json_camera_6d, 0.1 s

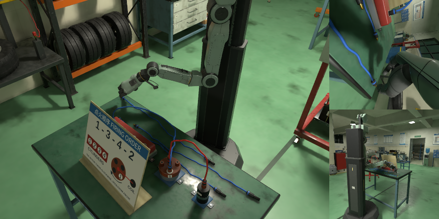R -249 -99 1773, -43 28 86, -73 44 -51, 21, tips 19 29 149, 20 84 150, 8 52 90, -13 49 80. Base. Camera 1920, -1 -77 -64
{"arm": {"position": [-0.249, -0.099, 1.773], "rotation": [0.525, 0.851, -0.018, -0.734, 0.443, -0.515], "gripper": 0.021, "thumb": [0.019, 0.029, 0.149], "index": [0.020, 0.084, 0.150], "middle": [0.008, 0.052, 0.090], "ring": [-0.013, 0.049, 0.080]}, "base": [0.000, 0.000, 0.000]}

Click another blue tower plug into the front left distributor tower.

{"arm": {"position": [-0.256, -0.093, 1.788], "rotation": [0.526, 0.851, -0.018, -0.734, 0.443, -0.515], "gripper": 0.021, "thumb": [0.019, 0.028, 0.149], "index": [0.019, 0.084, 0.150], "middle": [0.008, 0.052, 0.090], "ring": [-0.013, 0.048, 0.079]}, "base": [0.000, 0.000, 0.000]}
